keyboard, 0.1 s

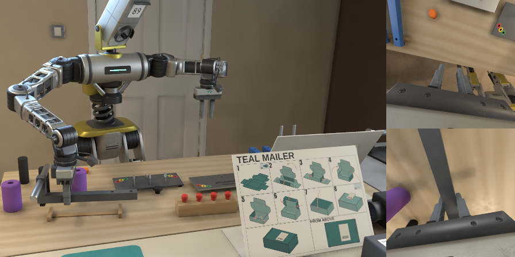R -378 609 1219, -1 100 0, 17 0 -99, 26. L 74 454 1743, 1 100 0, -95 1 -31, 30. Base. Camera 670, 1 28 96, 100 -4 0

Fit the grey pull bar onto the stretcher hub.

R> d7 r18 w11 x26
